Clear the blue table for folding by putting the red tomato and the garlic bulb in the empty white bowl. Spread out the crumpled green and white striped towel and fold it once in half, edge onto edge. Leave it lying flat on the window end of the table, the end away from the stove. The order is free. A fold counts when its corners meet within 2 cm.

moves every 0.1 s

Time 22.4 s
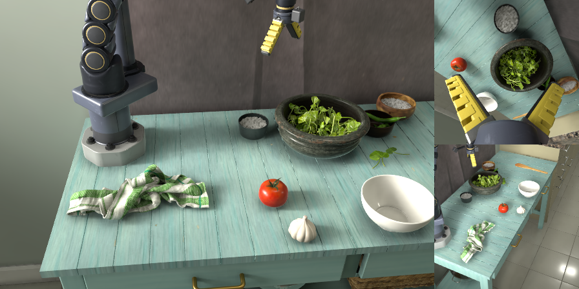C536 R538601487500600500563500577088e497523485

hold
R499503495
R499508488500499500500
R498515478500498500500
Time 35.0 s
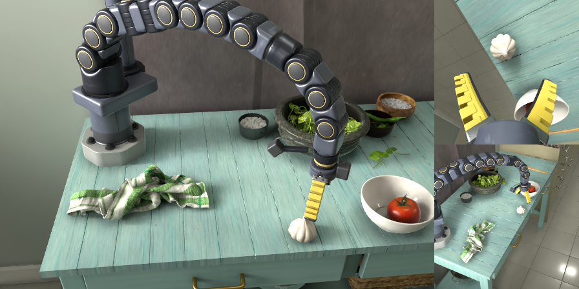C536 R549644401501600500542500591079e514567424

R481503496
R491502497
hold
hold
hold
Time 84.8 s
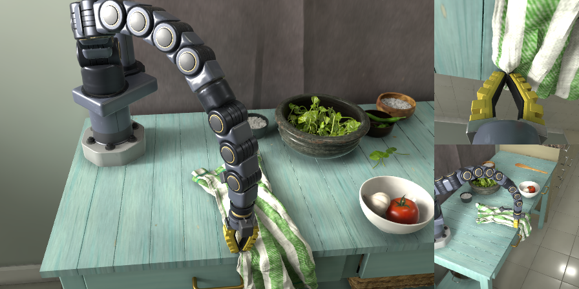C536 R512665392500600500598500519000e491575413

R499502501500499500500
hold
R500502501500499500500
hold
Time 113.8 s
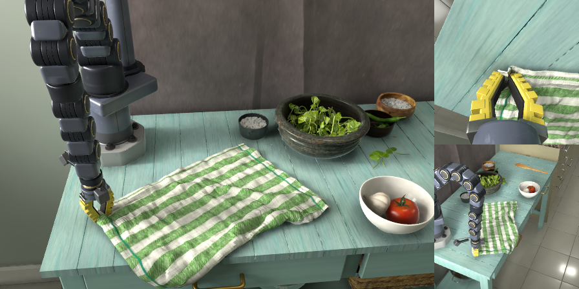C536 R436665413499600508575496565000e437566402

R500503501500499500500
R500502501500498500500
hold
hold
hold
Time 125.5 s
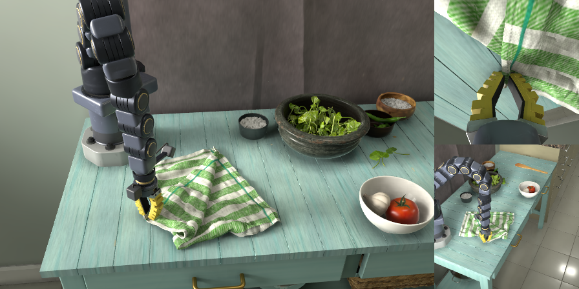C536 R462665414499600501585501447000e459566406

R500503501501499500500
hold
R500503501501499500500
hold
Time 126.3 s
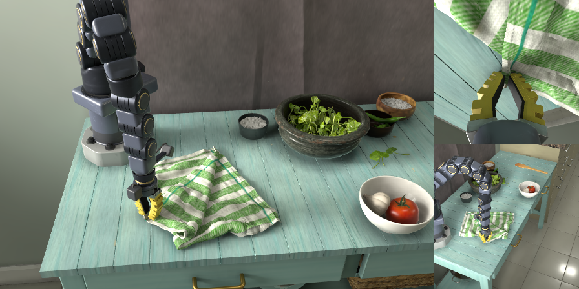C536 R462665414499600501586501449000e459566406

hold
R506490502500499499500
R513477502499497499500
R524469500499491499500
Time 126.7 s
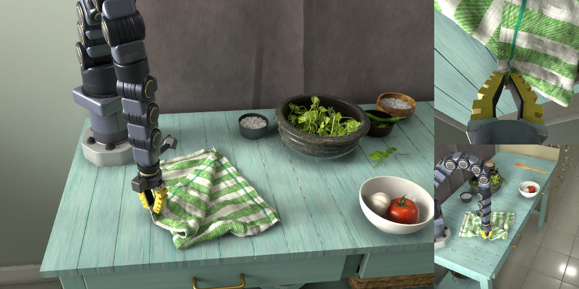C536 R466658415500600500588500453000e463560410

R535467500500485500500
R543470498500481500500
R547475498500480500500
R550482498500480500500
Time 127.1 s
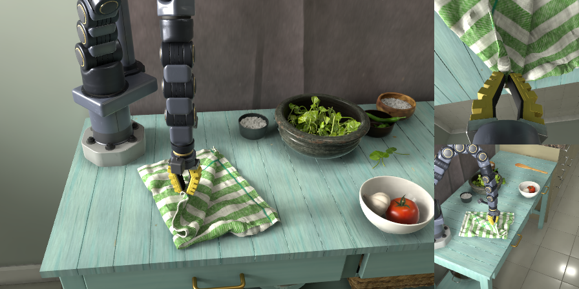C536 R486646414500600500598500480000e482549427

R552488498500479501500
R552495497499478502500
R550501497498478504500
R542507498497480509500
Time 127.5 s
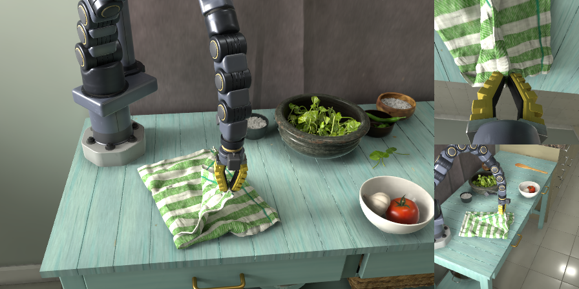C536 R509645413495600498599505513000e497552438

R534510499495482514500e523525511
R530511499494482516500e520525501
R528513499494482517500e519528493
R527513498495483518500e521532489
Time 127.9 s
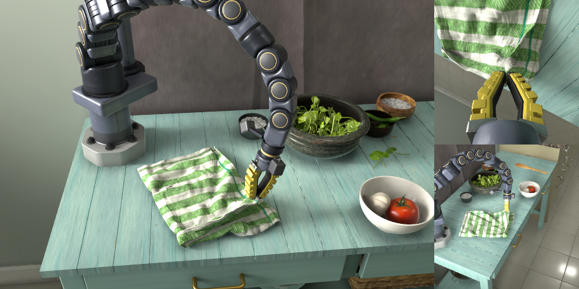C536 R522650414473595486587531539000e507564440

R524514497496487515500e521532488
R521516495496493509500e517532490
R516518495497497506500
R512519494497499505500
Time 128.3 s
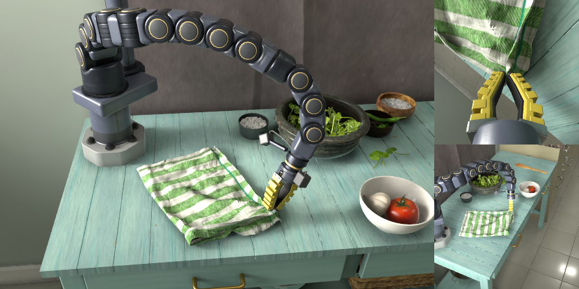C536 R530658412461590478578545545000e514579435

R507514496498500503500
R503505498499500501500
hold
R500500500
hold
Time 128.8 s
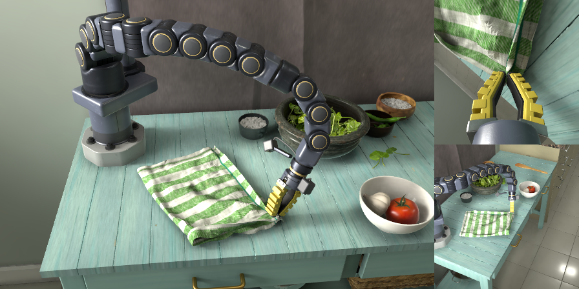C536 R532660412459588477577547544000e516584433

R500500500
hold
R504501502
R509502504499500500511
R510502505
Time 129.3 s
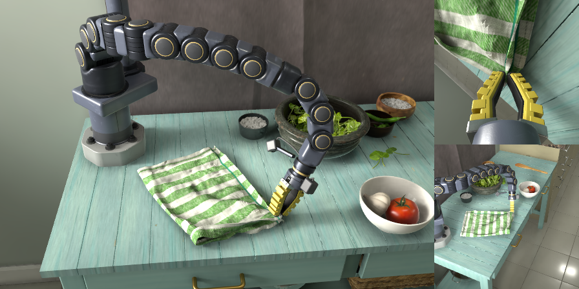C536 R534661413459588476577547544008e517586434

R507500503500500500522
R503499502
R502499502
R505497504
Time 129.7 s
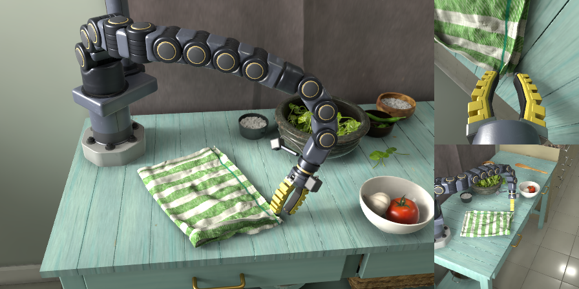C536 R536660414459588477577547544024e518587435

R510494506
R512489506
R510482505
R506475505502500496500e499474503
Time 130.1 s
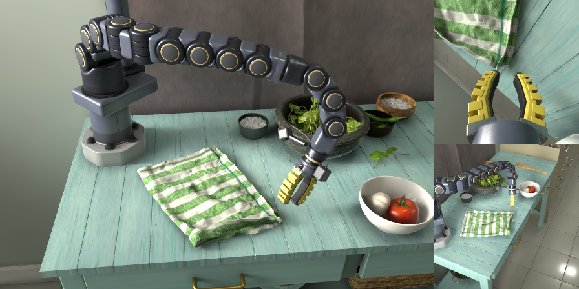C536 R540654416460589477577546544024e520586437

R505471505505500490508
R503473506509500485500
R503479507513499478500
R501484506514500477500
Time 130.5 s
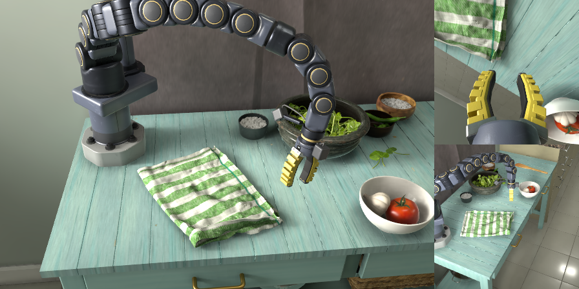C536 R542643419485599491585517549034e513568437

R501488504511501482500
R502492503507500488500
R501496501503500494500
hold
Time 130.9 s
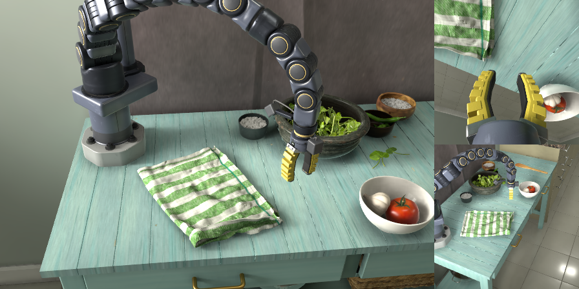C536 R542640420501600499587500549034e507559437

hold
hold
hold
R493501499500495500500
R485502498500488500496
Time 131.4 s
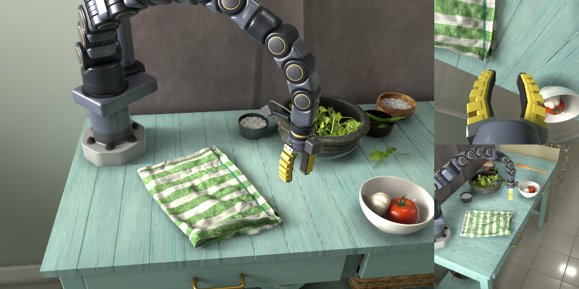C536 R540640419500600499584500554034e507559438

R476503496500480500500
R467503495499472500500
R460504493499467501495
R457504492498464501491e489494510
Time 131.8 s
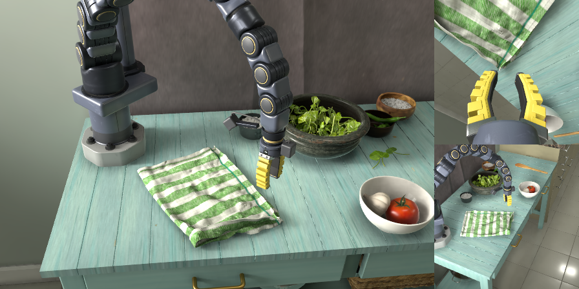C536 R525642416501600498554501584025e503556442

R457504492498463500500
R457504492498463500495
R457505493498463501500
R456506494498463502495
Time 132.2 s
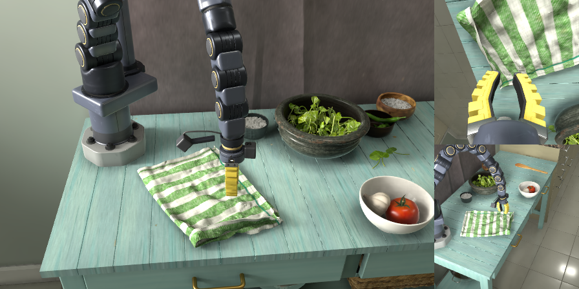C536 R505644412503600495502505600019e497552439

R458506494498463502500
R460508494498463502496
R466513494498470501500
R475519493498479500500
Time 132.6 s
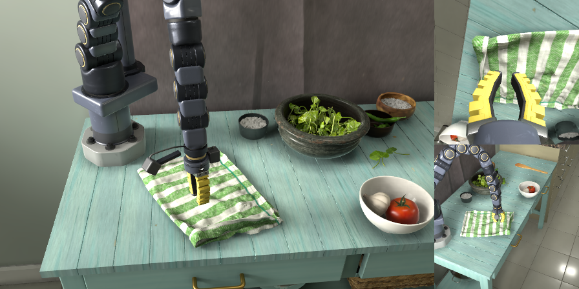C536 R489649409504600494456507589016e484550426

R484528493499488501500
R492533494
R497527495
R499519498
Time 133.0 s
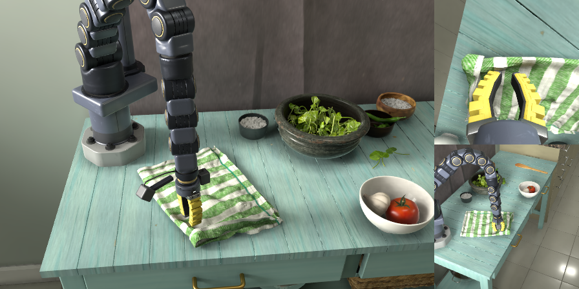C536 R485661407503600494450507586016e481561416

R500514499
R500511500
R500507500
hold
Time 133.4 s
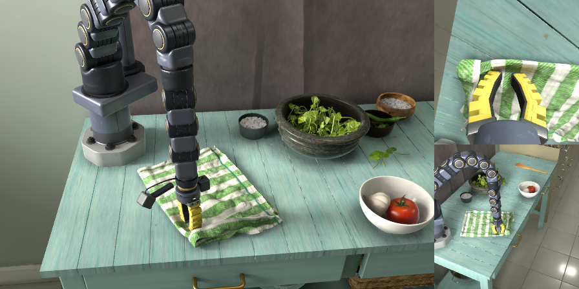C536 R485665407503600494449507586016e482565414

hold
hold
hold
R502501497499500499505
R504501494499500499513
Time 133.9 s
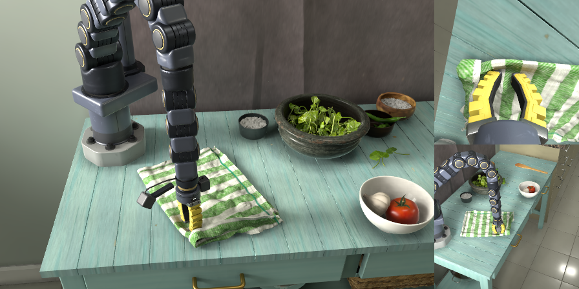C536 R485665407503600494449507586016e482565414

R504501494500501499500
R504501494500501499507
R505502493
R504502494499500500506
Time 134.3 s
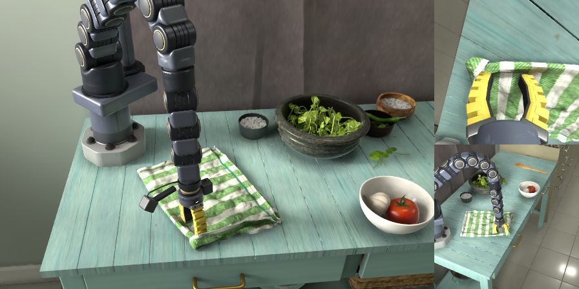C536 R487664404504600493450508586040e482565413

R504503493
R503503494500500500506
R504504493
R503504494500501499507
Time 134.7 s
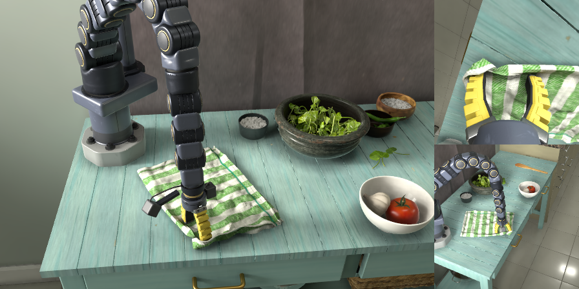C536 R489665402504600494449507586057e484566413

R504505493
R503505494499500500506
R503505493
R503505495499500499506
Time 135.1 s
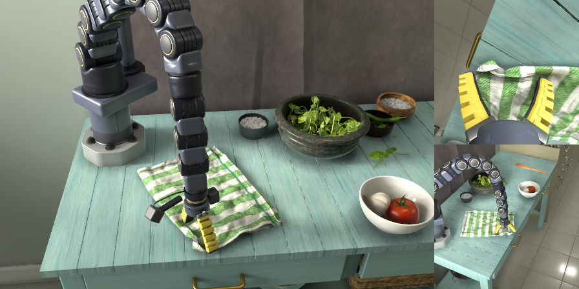C536 R490666399504600494450507586074e485567412

R503505495
R502504496
R502503497
hold
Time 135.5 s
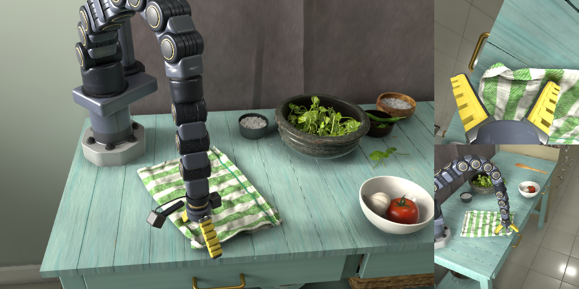C536 R491667397504600494450507586083e485568411

hold
R500489499
R499476500498501500489
R497469509499501500500
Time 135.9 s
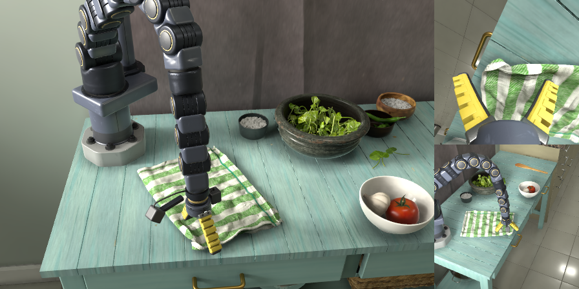C536 R491662397504600493450508586081e485564413

R492469520501500500469
R486475534502500501500
R482481545503500502469
R481485548503500502500
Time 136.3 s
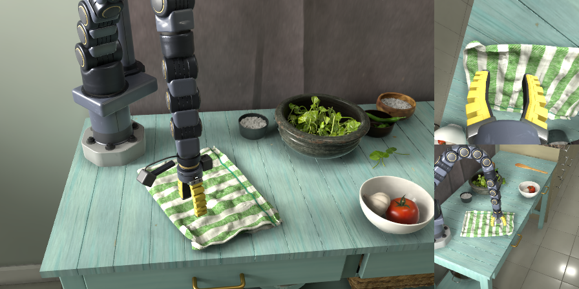C536 R486651411503600495450506587038e481552422

R481486547503500502483
R485490536504500503500
R490494523505500503500
R495497510503500502500
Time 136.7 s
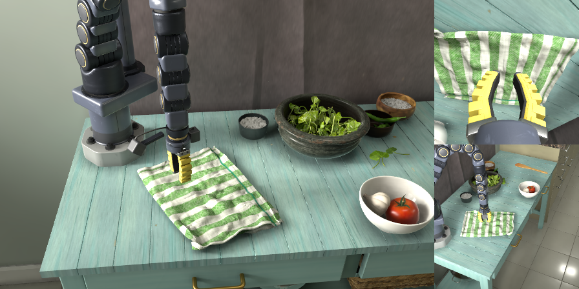C536 R479646427499600501450499587022e478546430

R499499503
hold
hold
R498511502501501501489
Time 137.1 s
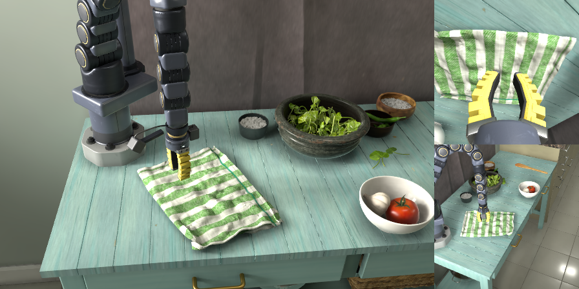C536 R479646427498600501450498587022e478546431

R496524505502502502478
R495531508503502503500
R495532509503502502500
R496525505501501501500
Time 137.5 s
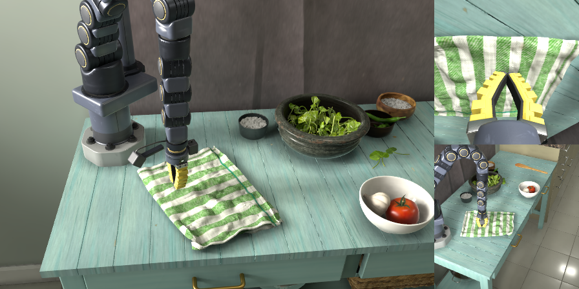C536 R477658430495600505453493588000e481559424

R498517503
R498512501
R496509500
R491505500502500501500
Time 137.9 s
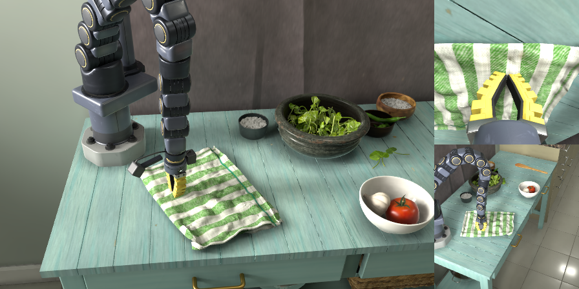C536 R475664431495600505453493588000e481565421

R486502500504500503500
R483501501504500503500
R482500501504500503500
R482500500504500503500
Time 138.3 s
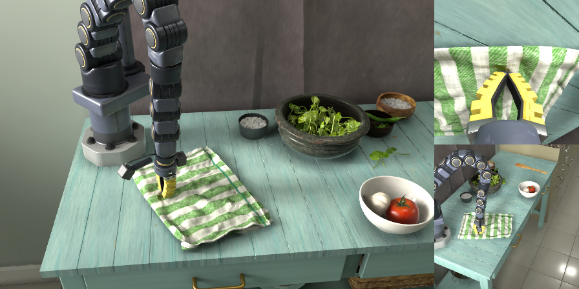C536 R468664432491599511453486587000e478566418

R484498500504500502500
R490487500504501502500
R496474500503503502510
R505469496498508501506
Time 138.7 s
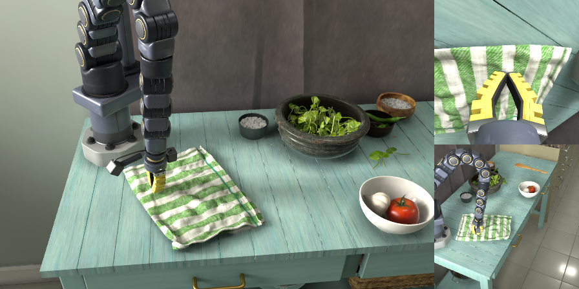C536 R464658431488598516456480587003e474560418

R514471491494514499508
R524478485490522496500
R532486480487529495508
R536489476490534496500
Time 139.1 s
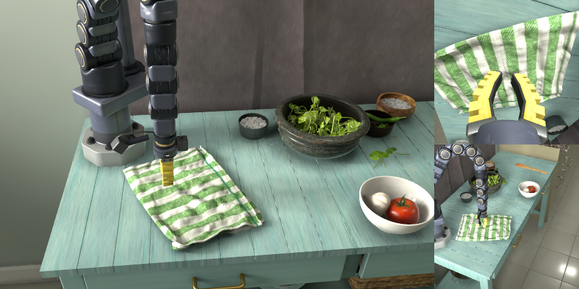C536 R474648425496600504485495599017e476549426

R537491475495535498505e528496518
R538493477498536499500
R539495478499537499505
R537499481500537499500
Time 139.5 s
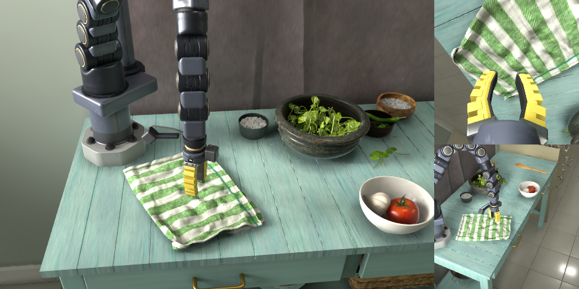C536 R491645415499600500539500592031e490550435

R536502484500537500503
R533504486500535500500
R528506489500532500500
R520505492500524500500
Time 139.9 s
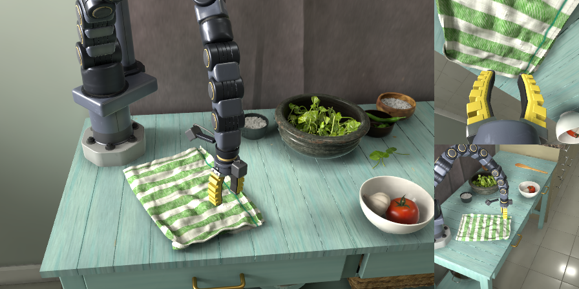C536 R506647409499600501579500561035e496557437

R513502494499515500500
R506500496499508499500
hold
R500500500
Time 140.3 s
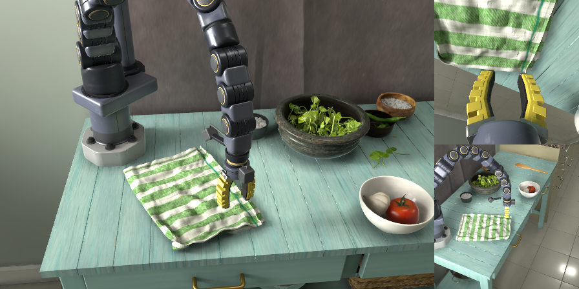C536 R509648408500600500587500549035e496559435

R500500500500500500500
R500500500
hold
R500502500
R501511497501500499500
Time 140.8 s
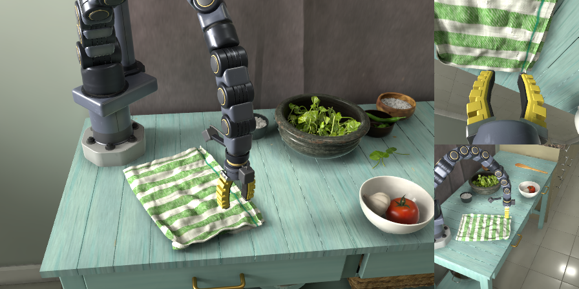C536 R509648408500600500587500549035e496559435

R502521495
R502528494501500498500
R502528494501499498500
R502522496
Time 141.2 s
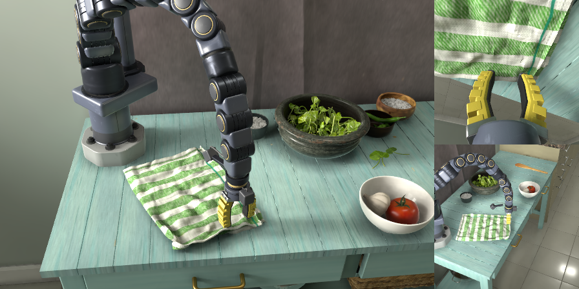C536 R510659405502600502587497549035e496567428

R502515498500500499500
R501511499
R500510500500500500507
R502507502
